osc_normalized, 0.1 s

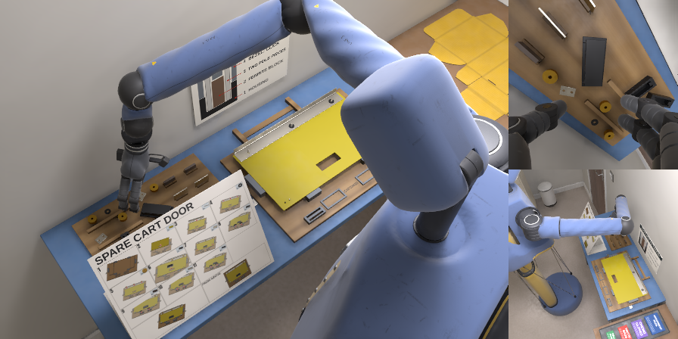R 805 -75 80, 4 21 -98, -51 84 16, 75, tips 0 -50 177, 15 48 178, -15 48 178. Base. Camera 17 407 1402, 36 -46 -81, -79 -62 1

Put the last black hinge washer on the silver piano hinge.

[0.056, 0.150, -0.003, 0.015, -0.006, 0.057, 0.02, 0.000, 0.000, 0.000, 0.000, 0.000, 0.000, 0.000, 0.000, 0.000, 0.000, 0.000, 0.000]
